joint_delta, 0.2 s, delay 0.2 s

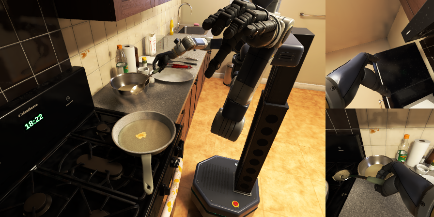R joints 32 78 -79 106 39 -66 100, 551 8 1120, 22 59 -77, 97 -23 10, 16, tips 15 31 124, 23 62 124, 6 62 125, -10 43 56, -22 42 51. L joints 81 81 9 97 18 -83 6, 202 703 1485, 50 73 -47, -1 -54 -84, 96, tips 15 12 123, 21 -106 124, 4 -106 125, -13 -107 122, -28 -104 102. Torso joints 632. Camera 180 1027 1591, 26 -78 -57, -95 -31 -1

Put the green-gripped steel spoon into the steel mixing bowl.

R529549509441542450474486t500511496i500496499m500493496r500500500l500500500 L500500500499500501500500
